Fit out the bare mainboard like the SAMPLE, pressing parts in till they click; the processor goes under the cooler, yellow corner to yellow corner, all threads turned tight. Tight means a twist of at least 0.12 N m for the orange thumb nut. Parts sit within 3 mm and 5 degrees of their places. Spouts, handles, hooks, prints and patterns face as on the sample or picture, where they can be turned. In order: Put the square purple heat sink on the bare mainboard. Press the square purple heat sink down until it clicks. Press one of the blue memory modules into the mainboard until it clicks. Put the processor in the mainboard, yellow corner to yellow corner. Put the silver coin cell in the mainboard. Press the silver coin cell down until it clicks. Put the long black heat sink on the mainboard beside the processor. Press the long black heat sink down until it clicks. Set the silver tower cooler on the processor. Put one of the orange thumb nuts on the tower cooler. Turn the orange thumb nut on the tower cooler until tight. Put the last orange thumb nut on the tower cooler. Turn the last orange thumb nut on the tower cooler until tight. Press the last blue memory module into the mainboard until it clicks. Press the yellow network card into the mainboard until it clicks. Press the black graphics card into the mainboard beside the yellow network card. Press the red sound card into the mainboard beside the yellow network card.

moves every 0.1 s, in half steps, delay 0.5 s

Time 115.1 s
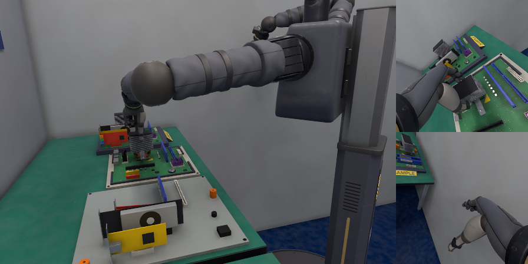C515 R557518601500600500420500561096t515488623i521606624m504606625r487607622l472604602e654453570 L441567490499600500526500403054t515488624i523419625m507419626r490460562l479461557e473510392

hold
hold
Lt500503501i499496501m499505498
Lt500510501i497488501m498518489
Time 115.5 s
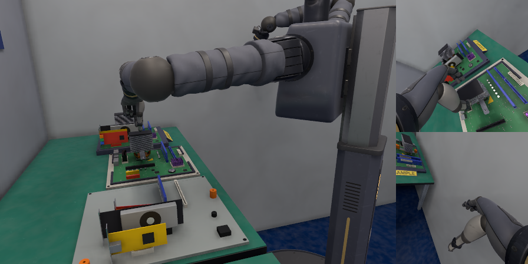C515 R557518600500600500420500561096t515488623i521606624m504606625r487607622l472604602e654453570 L441558490499600500526500403054t515488624i523419625m507419626r490460565l478461559e473508391

Lt500518500i494481500m499531471
Lt500520498i494481497m501530458
Li495489497m502515466
Lm501505481
Lt500502499m500501492
hold
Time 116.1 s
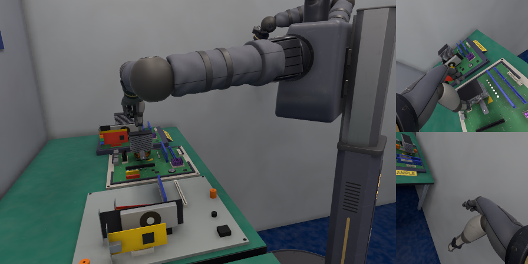C515 R557518601500600500420500561096t515488623i521606624m504606625r487607622l472604602e654453570 L442558490499600500526500403056t515492625i522414626m505427622r490460566l478461559e473508391

hold
hold
hold
hold
